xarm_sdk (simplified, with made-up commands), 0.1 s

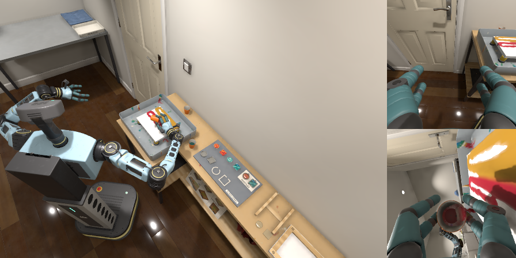R 420 -400 141, 73 68 -5, -15 9 -98, 38, tips 19 -27 131, 19 27 131, -19 27 131, -19 -27 131. L 508 137 197, 64 -57 -52, -67 -74 0, 100, tips 19 58 131, 19 -58 131, -19 -58 131, -19 58 131. Base. Camera -420 -643 1174, 61 0 -79, 11 -99 8
right.set_servo_cartesian([419.8, -399.7, 141.0, -92.8, 9.6, -47.3])
right.set_gripper_position(290)
right.move_thumb(18.6, -27.1, 131.3)
right.move_index(18.6, 27.2, 131.3)
right.move_middle(-18.6, 27.4, 131.0)
right.move_ring(-18.6, -27.3, 131.0)
left.set_servo_cartesian([508.1, 137.2, 197.3, -179.7, -59.0, -42.1])
left.set_gripper_position(759)
left.move_thumb(18.6, 58.1, 130.8)
left.move_index(18.6, -57.8, 131.1)
left.move_middle(-18.6, -57.8, 131.4)
left.move_ring(-18.6, 58.0, 131.2)
base.move(0.0, 0.0, 0.0)

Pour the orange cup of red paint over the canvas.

right.set_servo_cartesian([400.9, -420.4, 141.7, -90.1, 12.0, -46.8])
right.set_gripper_position(291)
right.move_thumb(18.6, -27.5, 131.3)
right.move_index(18.6, 26.8, 131.4)
right.move_middle(-18.6, 15.4, 128.0)
right.move_ring(-18.6, -13.3, 129.0)
left.set_gripper_position(761)
left.move_index(18.6, -58.1, 131.0)
left.move_middle(-18.6, -57.9, 131.3)
left.move_ring(-18.6, 58.1, 131.1)
base.move(0.0, 0.1, 0.0)
